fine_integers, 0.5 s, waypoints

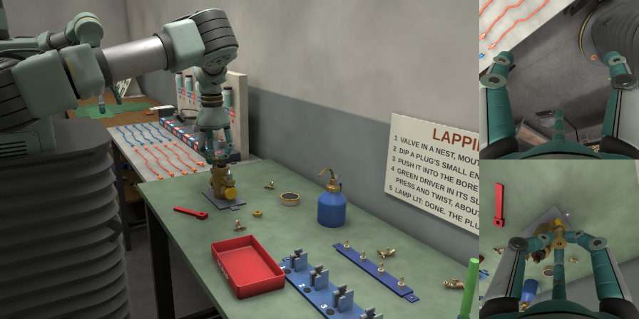R 498 45 106, 0 0 -100, 91 40 0, 18, tips 0 -17 146, 15 9 146, -15 9 146. L 248 409 221, 0 0 -100, 0 -100 0, 142, tips 0 82 147, 71 -41 147, -71 -41 147. Base. Camera 104 -958 468, 40 86 -32, 90 -43 -3
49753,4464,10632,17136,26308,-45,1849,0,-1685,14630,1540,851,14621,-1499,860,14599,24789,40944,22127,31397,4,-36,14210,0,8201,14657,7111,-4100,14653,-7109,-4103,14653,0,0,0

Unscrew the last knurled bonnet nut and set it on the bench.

49762,4481,11517,25661,18116,-88,2490,0,-1957,14624,1756,998,14600,-1756,988,14581,24794,40949,22125,31406,4,-40,14210,0,8202,14656,7112,-4100,14652,-7109,-4103,14653,-2,4,3
